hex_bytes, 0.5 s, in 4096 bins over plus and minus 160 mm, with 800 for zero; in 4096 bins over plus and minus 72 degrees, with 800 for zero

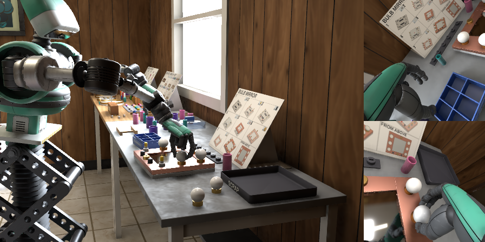R 0 391 1388, 0 100 0, 92 0 -39, 31, tips 13 21 124, 24 67 125, 5 68 125, -10 42 56, -22 42 51. L -131 309 1821, 1 100 -1, -99 1 14, 55, tips 15 -12 124, 24 -82 126, 7 -82 125, -10 -40 66, -22 -39 60. Base. Camera 1222, 0 19 98, 100 1 0

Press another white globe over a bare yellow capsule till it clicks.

7FA80B7A9800800800CC47CD67286F81B8B883A7FF8BF8468008008008008008008008008008008008006D2800800800800800800800800800800800800800800800800800800
